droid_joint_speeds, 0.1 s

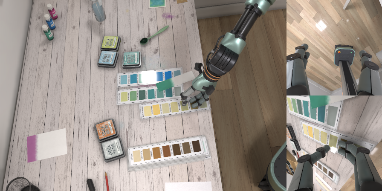R joints -28 37 94 10 -40 -133, 363 -496 24, 47 -25 -85, -75 40 -53, 20, tips 0 -20 145, 12 17 146, -12 17 146. L joints 28 0 88 0 -115 90, 545 237 220, 0 0 -100, 0 -100 0, 126, tips 0 75 145, 12 -74 147, -12 -74 147. Torso joints 828. Camera 850 -48 1193, -29 -44 -85, -67 73 -14

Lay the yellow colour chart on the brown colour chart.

[-0.25, -0.09, 0.22, -0.27, -0.01, 0.21, 0.80, 0.000, 0.000, 0.000, 0.000, 0.000, 0.000, 0.000, 0.000, 0.000, 0.01, 0.00, -0.01, -0.01, 0.00, 0.00, 0.00, 0.000, 0.000, 0.000, 0.000, 0.000, 0.000, 0.000, 0.000, 0.000, 0.000]
